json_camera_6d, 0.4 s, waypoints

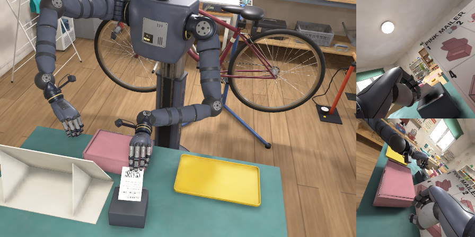R -405 48 1253, 3 84 54, 77 32 -55, 22, tips 15 28 124, 21 65 125, 4 65 125, -12 66 122, -27 68 109. L -157 172 1114, -8 98 -20, -2 20 98, 0, tips 15 -40 123, 20 -52 124, 4 -50 125, -12 -46 120, -27 -49 109. Base. Camera 969, 7 -78 -62
{"right": {"position": [-0.405, 0.048, 1.253], "rotation": [0.638, -0.437, 0.635, 0.770, 0.324, -0.550], "gripper": 0.022, "thumb": [0.015, 0.028, 0.124], "index": [0.021, 0.065, 0.125], "middle": [0.004, 0.065, 0.125], "ring": [-0.012, 0.066, 0.122], "little": [-0.027, 0.068, 0.109]}, "left": {"position": [-0.157, 0.172, 1.114], "rotation": [-0.996, -0.088, -0.007, -0.024, 0.198, 0.980], "gripper": 0.000, "thumb": [0.015, -0.040, 0.123], "index": [0.020, -0.052, 0.124], "middle": [0.004, -0.050, 0.125], "ring": [-0.012, -0.046, 0.120], "little": [-0.027, -0.049, 0.109]}, "base": [0.000, 0.000, 0.000]}

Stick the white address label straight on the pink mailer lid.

{"right": {"position": [-0.405, 0.047, 1.253], "rotation": [0.638, -0.437, 0.635, 0.770, 0.325, -0.550], "gripper": 0.021, "thumb": [0.015, 0.028, 0.124], "index": [0.021, 0.065, 0.125], "middle": [0.004, 0.065, 0.125], "ring": [-0.012, 0.066, 0.122], "little": [-0.027, 0.068, 0.109]}, "left": {"position": [-0.174, 0.104, 1.121], "rotation": [-0.996, -0.087, -0.007, -0.024, 0.199, 0.980], "gripper": 0.000, "thumb": [0.016, -0.050, 0.120], "index": [0.021, -0.046, 0.122], "middle": [0.004, -0.047, 0.123], "ring": [-0.012, -0.046, 0.120], "little": [-0.027, -0.050, 0.109]}, "base": [0.000, 0.000, 0.001]}
